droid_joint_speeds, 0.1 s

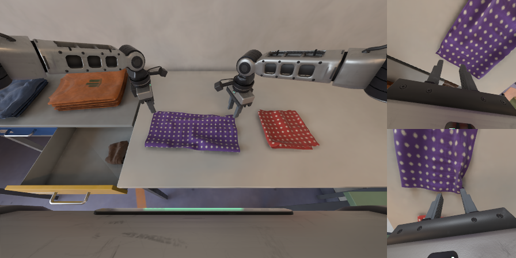R joints 84 33 -105 83 88 -73 -57, 485 -171 884, -4 -1 -100, 95 31 -4, 41. L joints 89 33 -112 80 96 -67 -27, 504 180 892, -2 -4 -100, -96 -29 3, 39. Torso joints 465. Base. Head 0 57. Camera 110 0 1325, 54 0 -84, 0 -100 0

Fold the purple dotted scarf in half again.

[0.02, -0.08, 0.04, -0.04, -0.05, 0.01, -0.52, 0.62, 0.11, 0.30, -0.04, 0.66, -0.23, 0.13, 0.95, 0.65, 0.000, 0.000, 0.000, 0.00, 0.00, 0.00]
